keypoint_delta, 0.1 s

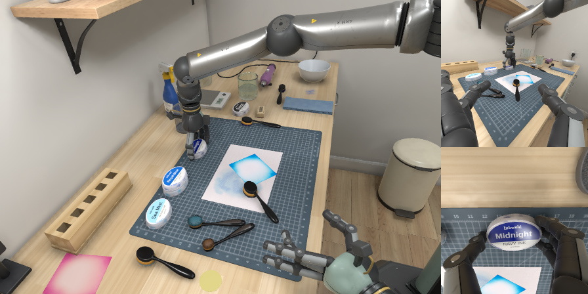R -126 631 839, 0 100 -1, 26 1 96, 92, tips 0 -56 145, 23 43 147, 0 54 146, -23 42 146. L 142 491 370, -43 0 90, 90 0 43, 84, tips 0 51 145, 23 -103 129, 0 -50 147, -23 -102 129. Camera 1393, -4 61 79, 100 7 0

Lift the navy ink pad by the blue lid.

R500488499504500513495500485t500540495i500479497m500470498r500481497 L500500500504500502496500498t500500500i500501500m500500500r500500500
